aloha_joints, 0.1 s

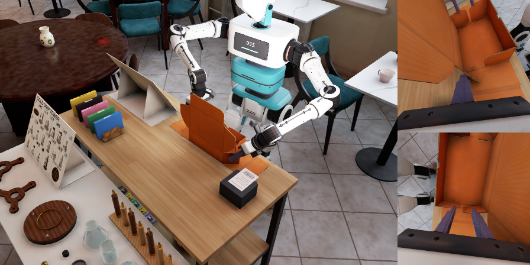R joints 98 17 -110 88 99 -73 -17, 478 -54 883, 1 1 -100, 99 -10 1, 49. L joints 80 52 -99 76 123 -52 -94, 562 220 852, 16 -58 -80, -95 11 -28, 0. Torso joints 363. Base. Camera 1512 818 1943, -59 -49 -64, -65 76 1
[1.403, 0.904, -1.729, 1.329, 2.152, -0.908, -1.632, 0.00, 1.715, 0.304, -1.915, 1.528, 1.726, -1.267, -0.292, 0.38, 0.363, 0.000, 0.000, 0.000]

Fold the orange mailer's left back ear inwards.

[1.456, 0.978, -1.816, 1.611, 1.914, -0.701, -1.392, 0.00, 1.696, 0.300, -1.924, 1.511, 1.725, -1.260, -0.303, 0.39, 0.362, 0.000, 0.000, 0.000]
